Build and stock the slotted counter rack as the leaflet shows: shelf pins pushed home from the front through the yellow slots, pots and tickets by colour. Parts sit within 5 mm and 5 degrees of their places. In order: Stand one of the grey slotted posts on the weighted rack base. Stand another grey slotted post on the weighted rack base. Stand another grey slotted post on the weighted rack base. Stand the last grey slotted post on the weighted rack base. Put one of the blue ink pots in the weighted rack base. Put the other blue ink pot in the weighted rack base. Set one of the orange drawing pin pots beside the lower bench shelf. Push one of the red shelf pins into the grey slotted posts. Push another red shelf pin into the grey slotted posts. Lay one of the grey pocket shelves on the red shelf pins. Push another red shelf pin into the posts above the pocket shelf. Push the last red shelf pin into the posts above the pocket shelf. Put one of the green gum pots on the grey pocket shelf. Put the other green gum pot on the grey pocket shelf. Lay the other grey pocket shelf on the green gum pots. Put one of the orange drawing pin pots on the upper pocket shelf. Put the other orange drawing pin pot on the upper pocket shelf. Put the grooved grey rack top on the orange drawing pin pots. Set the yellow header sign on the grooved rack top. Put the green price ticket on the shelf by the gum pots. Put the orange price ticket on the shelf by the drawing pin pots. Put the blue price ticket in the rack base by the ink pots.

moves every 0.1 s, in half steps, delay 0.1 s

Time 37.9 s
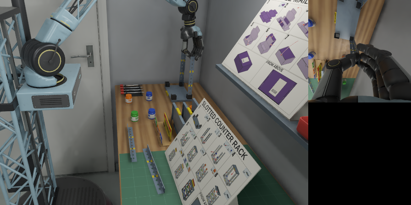C527 R558605615520598503590480538000t500489675i530500675m500510679r470503677e453488561

Rt500506498m500485493r500496497
hold
R500498500r500496498
Rr500498500
Rr500499500
hold
R500502500t500505498m500487494
Rt500502499m500495498
R500502500t500499500m500501500r500501500
Ri500501500
Rt500499500i500502500r500501500
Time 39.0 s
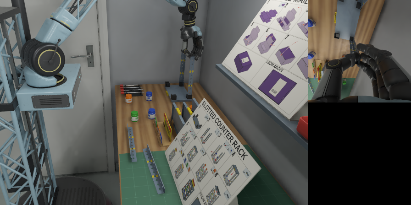C527 R558605615520598503590481538000t500488675i530500675m500511679r470503677e453488561

Rt500499500m500501500r500501500
Rt500497500i500503500m500502500r500503500
Rt500493500i500509501m500506499r500508500
Rt500491500i500514502m500507499r500513501
Rt500493500i500513502m500505499
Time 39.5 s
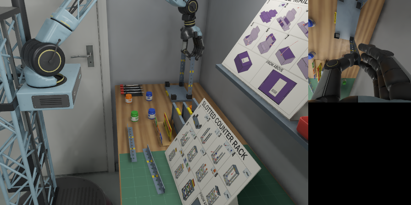C527 R558605615520598503590481538011t500482675i530509676m500516678r470511677e453488561

Rt500497500i500509502m500502500r500507501
hold
hold
Rr500501500
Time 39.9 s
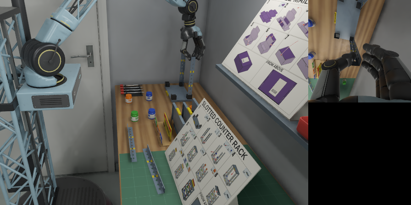C527 R558605615520598503590481538017t500479676i530518678m500519678r470518678e453488561

Ri500501500
hold
R499498498
hold
hold
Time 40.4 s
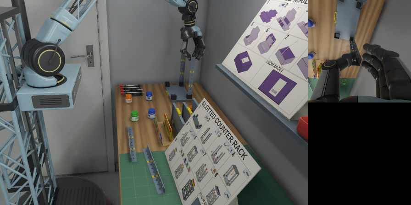C527 R558605615520598503590481538017t500479676i530518678m500519678r470518678e453488561

hold
R500490500
R499478498
R497464492
R494456480501500502500
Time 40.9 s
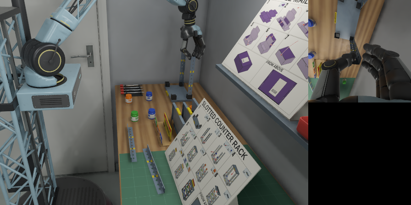C527 R558602614520598503590481538017t500479676i530518678m500519678r470518678e452486560

R487458453
R480472424501500504500
R470492392501502504500
R464508372501504504500
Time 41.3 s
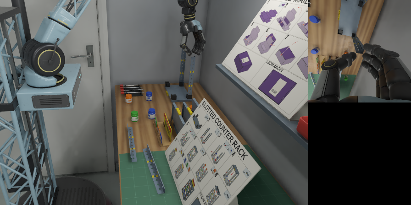C527 R555595603518598504591482538017t500479676i530519678m500519678r470519678e448478550

R459516361499502506500
R458520359499502506500
R461528360498502504500
R460532358497502502500
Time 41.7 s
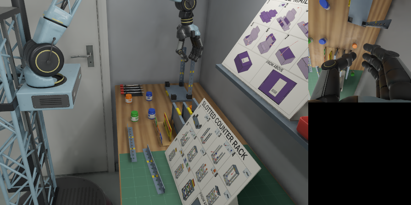C527 R547599575516599504592484536017t500479676i530519678m500519678r470519678e442470537

R461536357495504503500
R461540357495504503500
R465544359496504505500
R465546362496504505500
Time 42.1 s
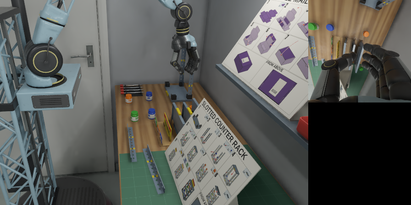C527 R539607546515599501593486535017t500479676i530519678m500519678r470519678e440466526

R469544369496504505500e509498467
R471544375497504507500e515502468
R471546375e523506463
R472550369499504506500
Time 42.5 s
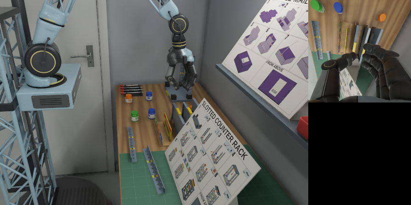C527 R533616520511599499594490532017t500479676i530519678m500519678r470519678e443467518

R470552363501504504500
R472556362501504504500
R471558360502504506500
R472556362
